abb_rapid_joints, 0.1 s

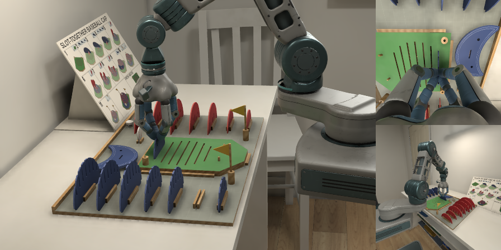R joints 24 -52 19 111 0 51 61, 532 101 836, 0 0 -100, 84 -55 0, 5, tips 0 -12 156, 12 0 156, 0 12 156, -12 0 156. Torso joints 503. Base. Camera -162 1407 1426, 39 -84 -36, -91 -41 -5
MoveAbsJ [24.0,-51.6,18.6,110.8,-0.2,50.7,60.9], vmax, fine, tool0;
g_MoveTo 4.7;
Set_thumb [0.0,-11.8,156.4];
Set_index [11.9,0.0,156.5];
Set_middle [0.0,11.8,156.5];
Set_ring [-11.9,0.0,156.4];
Set_torso [502.8];
Set_base [0.0,0.0,0.0];

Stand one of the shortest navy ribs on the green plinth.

g_MoveTo 4.3;
Set_thumb [0.0,-12.4,156.5];
Set_index [13.5,0.0,156.5];
Set_middle [0.0,13.4,156.5];
Set_ring [-13.0,0.0,157.0];
